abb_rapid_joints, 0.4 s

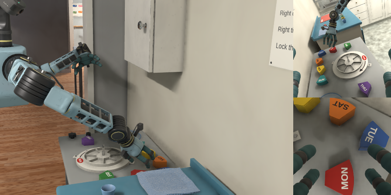R joints 65 101 -98 101 -54 23 -142, 437 -485 934, 61 24 -76, 37 -93 0, 64, tips 19 -40 131, 19 40 131, -19 40 131, -19 -40 131. L joints 47 36 -26 91 127 -90 12, 450 88 1209, -29 -93 -22, -88 35 -32, 112, tips 19 66 131, 19 -66 131, -19 -66 131, -19 66 131. Torso joints 771. Base. Camera -174 -1473 1490, 52 82 -26, 85 -53 3
T_ROB_R: MoveAbsJ [65.3,101.4,-98.0,101.5,-54.0,23.0,-141.7], vmax, fine, tool0;
T_ROB_R: g_MoveTo 63.7;
T_ROB_R: Set_thumb [18.6,-40.2,131.0];
T_ROB_R: Set_index [18.6,39.7,131.2];
T_ROB_R: Set_middle [-18.6,39.7,131.2];
T_ROB_R: Set_ring [-18.6,-39.7,131.2];
T_ROB_L: MoveAbsJ [47.4,36.3,-26.0,91.2,127.0,-90.1,11.6], vmax, fine, tool0;
T_ROB_L: g_MoveTo 111.7;
T_ROB_L: Set_thumb [18.6,66.1,131.0];
T_ROB_L: Set_index [18.6,-66.2,131.0];
T_ROB_L: Set_middle [-18.6,-66.2,131.0];
T_ROB_L: Set_ring [-18.6,66.2,131.0];
Set_torso [770.6];
Set_base [0.0,0.0,0.0];

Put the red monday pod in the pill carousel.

T_ROB_R: MoveAbsJ [66.5,98.7,-104.4,99.2,-45.8,18.7,-151.6], vmax, fine, tool0;
T_ROB_R: g_MoveTo 64.0;
T_ROB_R: Set_thumb [18.6,-40.2,131.4];
T_ROB_R: Set_index [18.6,39.6,131.2];
T_ROB_R: Set_middle [-18.6,39.6,131.2];
T_ROB_R: Set_ring [-18.6,-39.6,131.2];
T_ROB_L: MoveAbsJ [47.5,36.3,-26.0,91.1,127.0,-90.1,11.6], vmax, fine, tool0;
Set_base [-0.2,0.2,0.0];
